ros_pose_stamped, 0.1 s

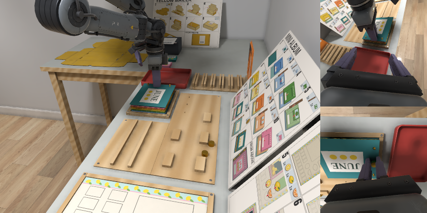R 292 -72 50, 0 0 -100, 47 88 0, 17. L 325 58 107, -14 -82 -55, -82 41 -40, 94. Base. Camera -50 -876 463, 34 79 -52, 90 -43 -5
right_pose: {position: {x: 0.2916, y: -0.0716, z: 0.0495}, orientation: {x: 0.242, y: 0.970, z: 0.001, w: 0.001}}
right_gripper: {position: 0.0171}
left_pose: {position: {x: 0.3246, y: 0.0578, z: 0.1068}, orientation: {x: 0.384, y: -0.794, z: 0.386, w: 0.272}}
left_gripper: {position: 0.0940}
base: {forward: 0.0000, left: 0.0000, turn_left: 0.000}

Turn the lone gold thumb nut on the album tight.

right_pose: {position: {x: 0.2920, y: -0.0709, z: 0.0496}, orientation: {x: 0.481, y: 0.877, z: 0.001, w: 0.001}}
right_gripper: {position: 0.0000}
left_pose: {position: {x: 0.3246, y: 0.0572, z: 0.1069}, orientation: {x: 0.384, y: -0.793, z: 0.386, w: 0.272}}
base: {forward: 0.0000, left: -0.0002, turn_left: 0.000}
